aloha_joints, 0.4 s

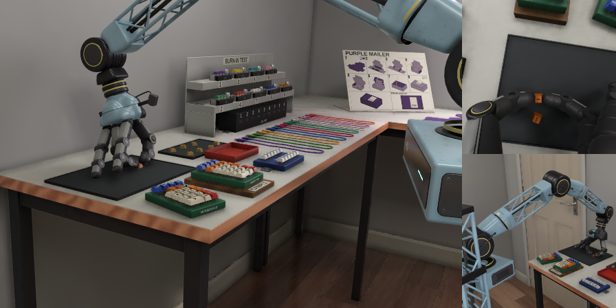R joints 23 60 12 68 -12 76 -90, 765 -225 8, -37 8 -93, 18 98 1, 17, tips 0 -21 158, 30 125 157, 0 19 160, -30 126 156. Torso joints 456. Camera 286 900 340, 21 -95 -24, -97 -23 4
[0.410, 1.045, 0.211, 1.188, -0.211, 1.318, -1.567, 0.11, 0.000, -0.021, 0.158, 0.030, 0.125, 0.157, 0.000, 0.019, 0.160, -0.030, 0.126, 0.156, 0.456]

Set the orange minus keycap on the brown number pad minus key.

[0.408, 1.051, 0.211, 1.189, -0.214, 1.312, -1.571, 0.12, 0.000, -0.022, 0.158, 0.030, 0.125, 0.156, 0.000, 0.019, 0.160, -0.030, 0.123, 0.158, 0.456]
